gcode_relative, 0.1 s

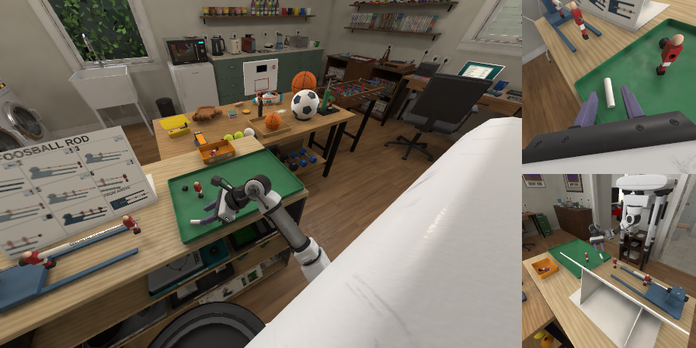R 618 -95 52, 46 66 -60, 82 -57 0, 42. Base. Camera 237 -49 557, 59 -43 -68, -59 -81 0

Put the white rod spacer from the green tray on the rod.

G4 P0
